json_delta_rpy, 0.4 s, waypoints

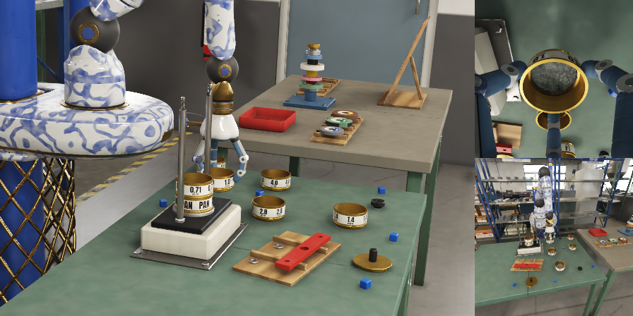R 344 70 828, 0 0 -100, 50 87 0, 72, tips 0 -44 146, 38 22 147, -39 23 146. Base. Camera 903 -1625 1384, -28 92 -28, 95 30 4

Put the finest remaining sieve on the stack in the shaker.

{"arm": {"position": {"x": -3.7, "y": -24.0, "z": 100.8}, "rotation": {"roll": 0.0, "pitch": 0.2, "yaw": 0.7}, "grip": 0.41, "thumb": {"thumb_x": 0.0, "thumb_y": 13.5, "thumb_z": -2.8}, "index": {"index_x": -16.0, "index_y": -9.6, "index_z": -3.8}, "middle": {"middle_x": 17.2, "middle_y": -10.6, "middle_z": -3.9}}, "base": {"forward": -0.1, "left": 0.0, "turn_left": 0.0}}
